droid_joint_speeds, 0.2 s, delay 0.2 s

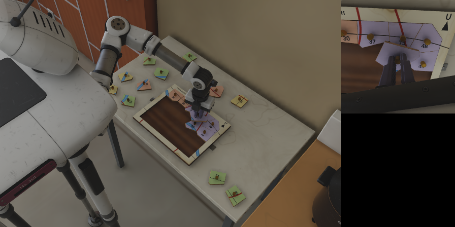R joints -40 103 105 118 85 71 -91, 655 -120 66, 0 0 -100, 27 -96 0, 11. Torso joints 632. Base. Camera -13 -636 1223, 41 42 -81, 71 -71 -1

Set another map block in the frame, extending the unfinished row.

[-0.17, -0.08, 0.08, 0.08, 0.16, -0.07, -0.65, 1.00, 0.002, 0.000, 0.000, 0.00]
